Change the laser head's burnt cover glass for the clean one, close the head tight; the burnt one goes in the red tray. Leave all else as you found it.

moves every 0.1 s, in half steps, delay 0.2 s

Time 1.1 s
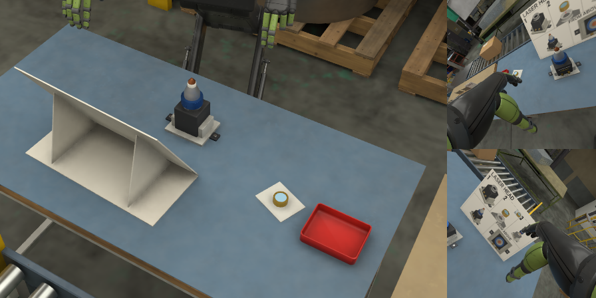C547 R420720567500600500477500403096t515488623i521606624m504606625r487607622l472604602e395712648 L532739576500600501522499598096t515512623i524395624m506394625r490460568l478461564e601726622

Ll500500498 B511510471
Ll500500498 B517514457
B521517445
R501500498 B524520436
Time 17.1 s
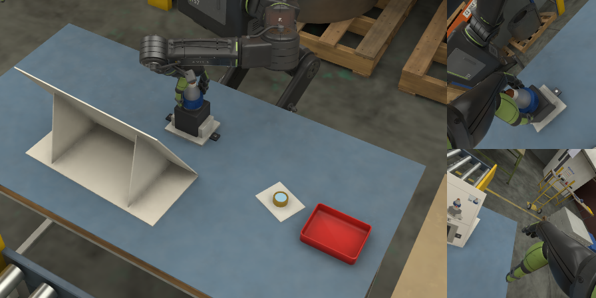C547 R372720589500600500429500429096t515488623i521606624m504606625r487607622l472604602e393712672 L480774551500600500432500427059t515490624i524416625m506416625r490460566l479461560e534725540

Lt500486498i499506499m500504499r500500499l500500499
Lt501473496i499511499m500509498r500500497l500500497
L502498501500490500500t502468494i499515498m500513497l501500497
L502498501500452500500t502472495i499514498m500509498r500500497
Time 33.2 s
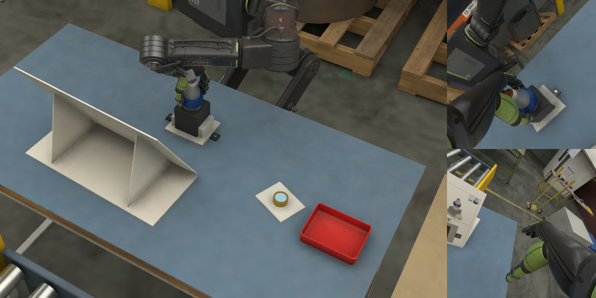C547 R372720589500600500429500429096t515488623i521606624m504606625r487607622l472604602e393712672 L481774550500600499432500427057t515489624i524417625m506418625r490459566l478461560e534726540

Lt501480497i499509499m500508498r500500497l501499498
Lt502468493i499514498m500512496
Lt502471494i499513498m500511497r500500497l501500497
L501498503500476500500t502473495i499515498m500512497r500500497l501500497
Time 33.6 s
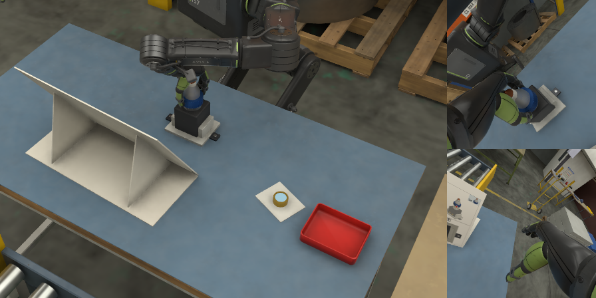C547 R372720589500600500429500429096t515488623i521606624m504606625r487607622l472604602e393712672 L481774550500600499432499427051t515487624i524420625m506422625r490459564l479461559e534726540

L501498503500434500500t502477496i498513499m500511498
L500498500502404501500t502481497i498511499m500509499r500500497l500500498e559504500
L500496500502394501500t502484498i498509499m500507499r500500497l500500498
L500496500500394500500t502486498i499507499m500505499l500500498
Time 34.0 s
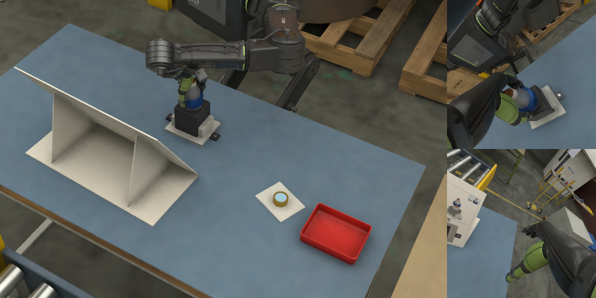C547 R372720589500600500429500429096t515488623i521606624m504606625r487607622l472604602e393712672 L480774550500600499458499409050t515487624i524420625m506423625r490460561l479460555e537727539

L501498498499394502500t502488499r500499497l500499498e593512513
L501498498499394502500t502489499i499506499m500504499l500499498
L503498499501392503500
L503498499501394503500t502487499m500505499r500499499l500499499e587516530
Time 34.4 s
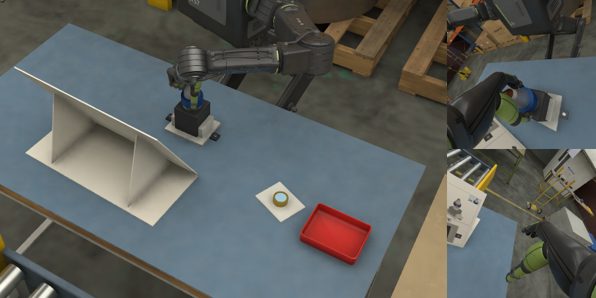C547 R372720589500600500429500429096t515488623i521606624m504606625r487607622l472604602e393712672 L480774549501600499534499406051t515487624i524420625m506422625r490459558l479460553e555728541

L503498499500394500500t502486499i499508500l500499499
L502498501500398500500t502485499m500506499r500499499
L504498502499402502500t502485498i499509499r499499499
L504498502499406502500
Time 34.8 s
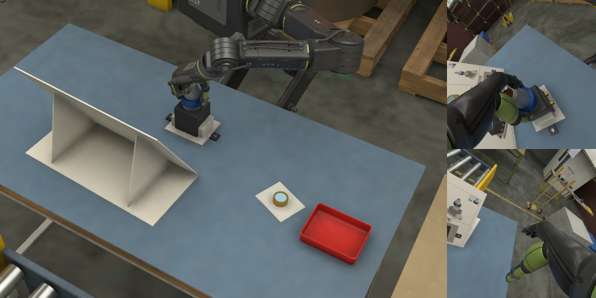C547 R372720589500600500429500429096t515488623i521606624m504606625r487607622l472604602e393712672 L481774549501600500591499458051t515487624i524420625m506422625r490458557l478459551e573732546

L503498503500408500500t502486498e515492511
L503498503500410500500
L503498503500408500500e479476493
L503498503500404500500
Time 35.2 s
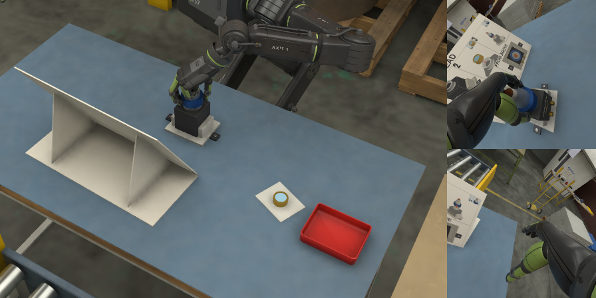C547 R372720589500600500429500429096t515488623i521606624m504606625r487607622l472604602e393712672 L481774549501600500597500525051t515487624i524420625m506422625r490458556l478458551e580734550

L503498503500400500500
L502498505500396500500
L502498505500392500500e396418489
L500498504500392500500
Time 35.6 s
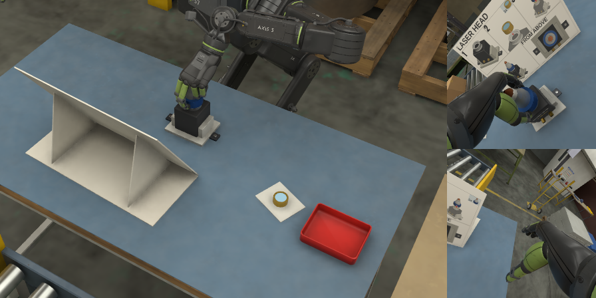C547 R372720589500600500429500429096t515488623i521606624m504606625r487607622l472604602e393712672 L482774549500600500557500582051t515487624i524420625m506422625r490458556l478458551e573726548

L500498504500394500500e386426511
L500498504500392500500
L502498505500392500500e404462514
L500498504503392499500e415474515
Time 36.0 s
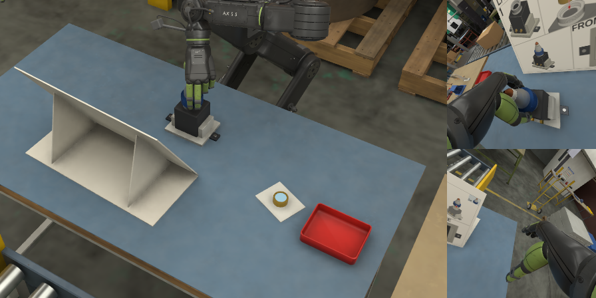C547 R372720589500600500429500429096t515488623i521606624m504606625r487607622l472604602e393712672 L482774550500600499483501599051t515487624i524420625m506422625r490458556l478458551e550710548

L500498504503394499500e428468525
L500498504500392500500e440468528
L500498504500420500500
L501498503500464500500
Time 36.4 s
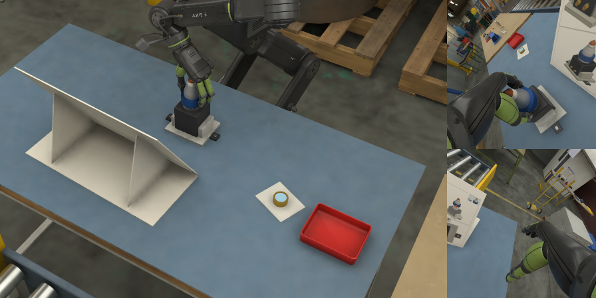C547 R372720589500600500429500429096t515488623i521606624m504606625r487607622l472604602e393712672 L482774550500600500418500557051t515487624i524420625m506422625r490458556l478458551e532702552

L502498501
hold
Lt501486499i500507500
Lt500493500i500503500m500503500
Lt500501500i499500500m500499500
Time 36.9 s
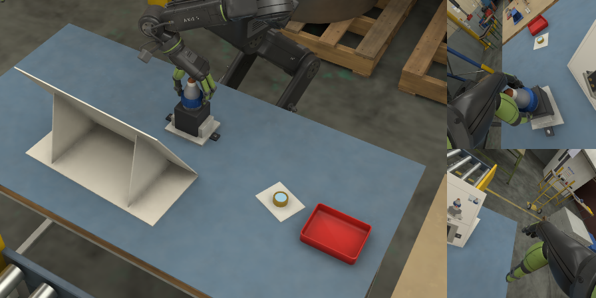C547 R372720589500600500429500429096t515488623i521606624m504606625r487607622l472604602e393712672 L482774551501600500406501534051t515487624i524420625m506422625r490458556l478458551e527700554

Lt500502500i499498500m500498500
Lt500504500i500496500m500496500
Lt500505500i500494500m500492500r500501502l500501501
Li500496500m500494500r500501504l501503503
Lt500501500r501503505l501502505
Lr500501506l501501503
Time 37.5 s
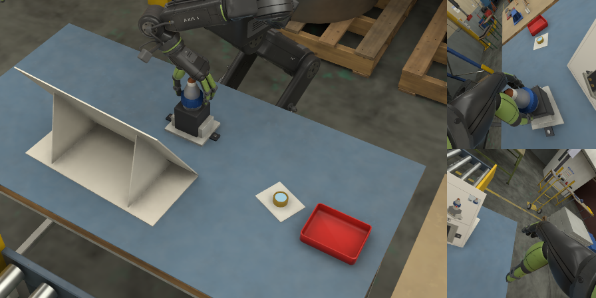C547 R372720589500600500429500429096t515488623i521606624m504606625r487607622l472604602e393712672 L482773550501600500406501534062t515492624i524415625m506416626r490458557l478459552e527700554

L502498501500526500500r500500504l500500502
L503498499500570500500r500499503l500500502
L504498500499598502500r500500502e549496498
L504498500499606502500r500500502
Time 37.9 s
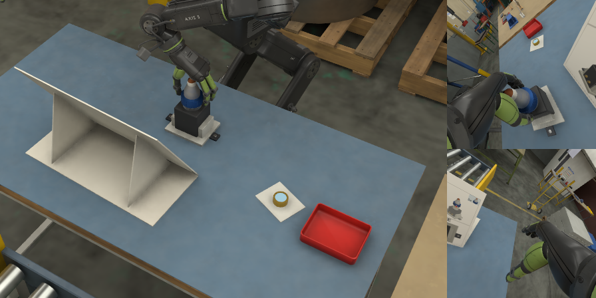C547 R372720589500600500429500429096t515488623i521606624m504606625r487607622l472604602e393712672 L482774550501600500408501540064t515493624i523414625m506414625r490460563l479461555e528700553

L503498499500606500500r500500502l501500502
L501498498500606500500e589528487
L501498498500606500500
L501498498500606500500l500500501e611574481
